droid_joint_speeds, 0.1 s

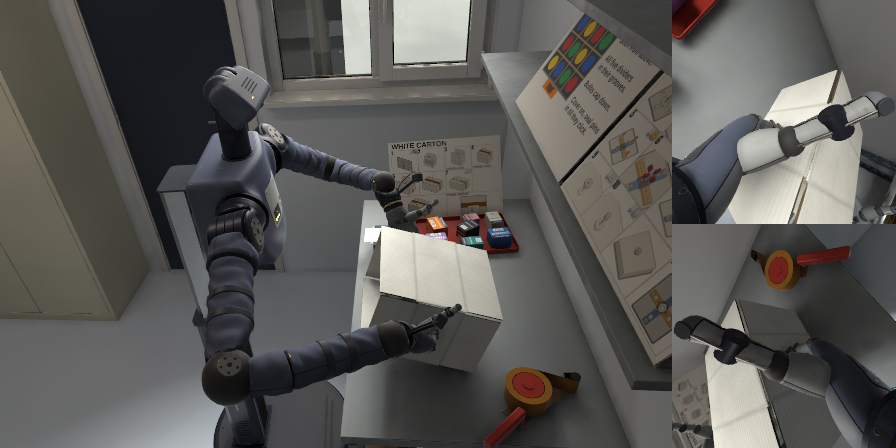R joints 13 78 -26 110 114 -45 87, 478 -264 242, 13 98 -14, 46 -19 -87, 91, tips 122 4 33, 21 106 124, 4 114 123, -13 107 121, -29 103 103. L joints 38 40 -51 117 63 -56 134, 489 2 233, 5 -99 -15, -48 -15 87, 89, tips 122 -4 33, 20 -106 124, 4 -110 124, -13 -107 122, -29 -103 103. Torso joints 829. Base. Camera 353 -1091 1095, -6 82 -57, 100 2 -8

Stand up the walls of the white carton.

[0.84, -0.44, -0.25, -0.28, -0.28, -1.07, 0.87, 0.21, 0.000, 0.000, 0.000, 0.000, 0.000, 0.000, -0.002, 0.006, -0.009, 0.000, 0.000, 0.000, 0.000, 0.000, 0.000, 0.40, -0.14, 0.07, -0.40, 0.71, -0.61, 0.11, 0.21, 0.000, 0.000, 0.000, 0.000, 0.000, 0.000, 0.000, 0.000, 0.000, 0.000, 0.000, 0.000, 0.000, 0.000, 0.000, 0.000, 0.000, 0.000, 0.00]
